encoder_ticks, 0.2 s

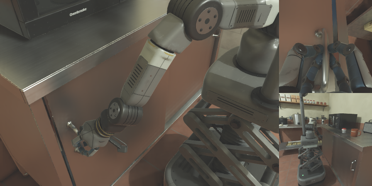R joints -67 72 75 89 -26 -99, 334 472 628, 60 27 -76, 21 86 47, 7, tips 0 -12 121, 13 0 122, 0 8 119, -7 0 119. Torso joints 91. Camera -104 715 1213, 50 -59 -64, -77 -64 -1
1290,2870,2906,3062,1748,923,7,0,-12,121,13,0,122,0,8,119,-7,0,119,91

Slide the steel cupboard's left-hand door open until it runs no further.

1310,2819,3037,2884,1743,1103,0,0,2,112,-11,-1,105,0,-8,109,8,-1,108,91
